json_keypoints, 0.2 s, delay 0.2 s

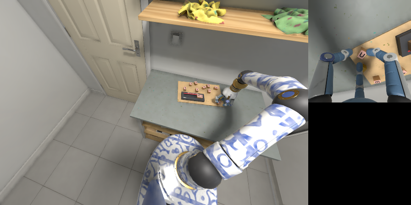R 567 -184 56, 0 0 -100, 75 66 0, 40, tips 0 -28 147, 24 14 146, -24 14 147. Base. Camera 6 172 723, 51 16 -85, 30 -95 0
{"arm": {"points": [567.8, -183.7, 175.6, 545.0, -203.4, 55.6, 590.0, -163.8, 55.5], "thumb": [0.0, -28.1, 146.5], "index": [24.0, 13.7, 146.2], "middle": [-24.5, 14.1, 147.1]}, "base": [0.0, 0.0, 0.000]}

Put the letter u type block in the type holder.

{"arm": {"points": [567.4, -184.6, 172.9, 544.6, -204.7, 52.9, 589.7, -165.0, 52.8], "index": [24.0, 13.7, 145.9], "middle": [-23.9, 14.1, 147.0]}, "base": [-0.2, -0.1, 0.000]}
